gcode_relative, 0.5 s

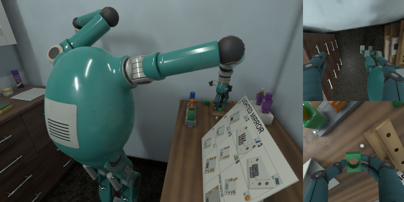R 359 -547 114, 0 0 -100, 92 -40 0, 29, tips 0 -23 145, 12 23 146, -12 23 146. L 283 330 319, 0 0 -100, 0 -100 0, 126, tips 0 75 145, 12 -74 147, -12 -74 147. Base. Camera -533 -555 559, 80 39 -45, 43 -90 -3

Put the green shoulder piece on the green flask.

T1 G91 G1 X-27.1 Y108.3 Z62.3 A-0.1 B0.2 C-41.3 S14.1
